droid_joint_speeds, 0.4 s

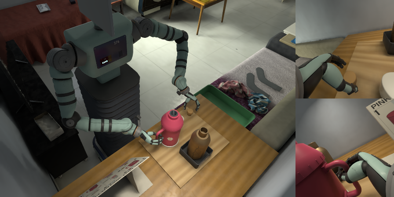R joints 22 22 -59 85 114 33 -14, 462 24 932, 38 89 -26, 92 -40 0, 5, tips 12 30 104, 18 48 105, 3 48 105. L joints 17 67 -61 107 11 -58 152, 400 346 869, 32 -32 -89, -71 -71 0, 63, tips 13 -2 104, 18 -77 105, 3 -77 105. Torso joints 394. Base. Camera 860 -420 1924, -50 43 -75, 63 77 2

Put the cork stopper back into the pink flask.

[0.00, 0.00, 0.00, 0.00, 0.00, 0.00, 0.00, 0.94, 0.000, 0.000, 0.000, 0.000, 0.000, 0.000, 0.000, 0.000, 0.000, -0.03, -0.13, -0.01, -0.18, -0.12, 0.09, -0.01, 0.30, 0.001, -0.001, 0.000, 0.000, 0.003, 0.001, 0.000, 0.001, 0.000, 0.000, 0.000, 0.000, 0.000]
